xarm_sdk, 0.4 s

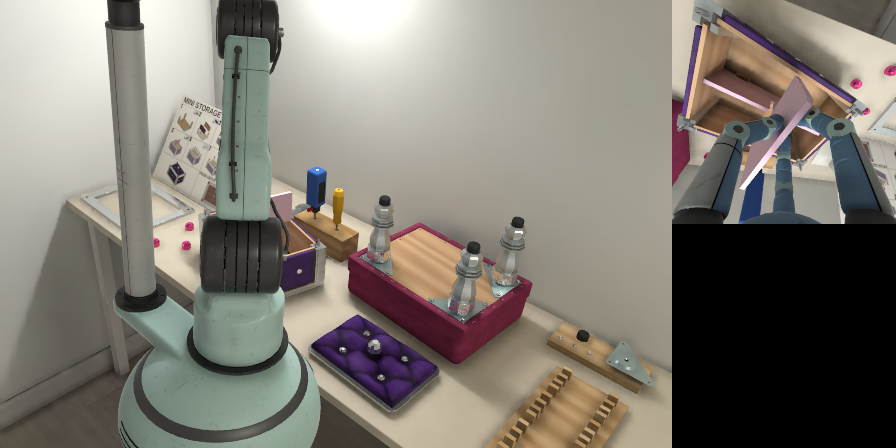R 332 395 204, 3 5 -100, 25 97 5, 16, tips 0 -9 146, 16 10 147, -17 10 147. Base. Camera -473 -566 903, 66 55 -51, 66 -75 6
arm.set_servo_cartesian([332.1, 395.2, 203.7, 176.9, 0.9, 165.5])
arm.set_gripper_position(93)
arm.move_thumb(0.0, -8.5, 146.2)
arm.move_index(16.4, 10.0, 146.9)
arm.move_middle(-17.1, 9.7, 146.8)
base.move(0.0, 0.0, 0.0)

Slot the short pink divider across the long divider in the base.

arm.set_servo_cartesian([331.5, 394.8, 193.2, 176.9, 1.0, 165.5])
arm.set_gripper_position(3)
arm.move_thumb(0.0, 7.1, 137.3)
arm.move_index(12.9, -1.5, 143.4)
arm.move_middle(-13.9, -2.3, 143.1)
base.move(0.1, 0.1, 0.0)
